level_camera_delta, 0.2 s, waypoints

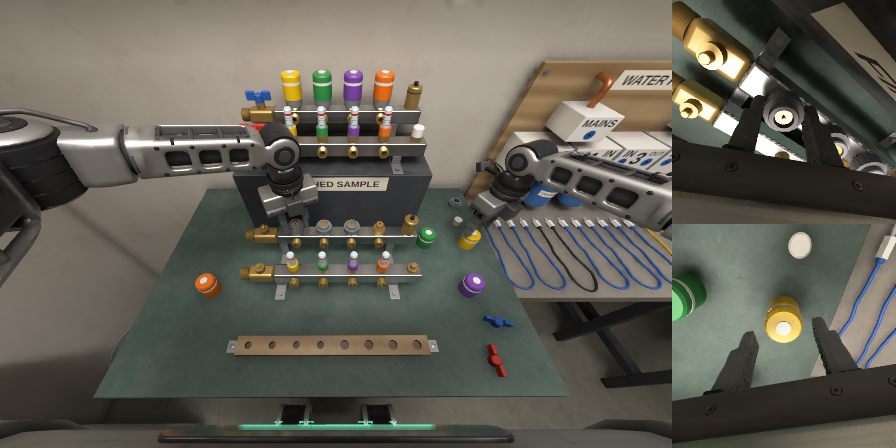R 372 456 371, 0 100 1, 90 -1 43, 56. L -98 416 346, 0 100 0, 90 0 43, 38. Base. Head 0 50. Camera 1331, 0 77 64, 100 0 0

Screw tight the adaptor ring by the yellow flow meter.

R500500500 L500500500500560500490 B500500500 E500499
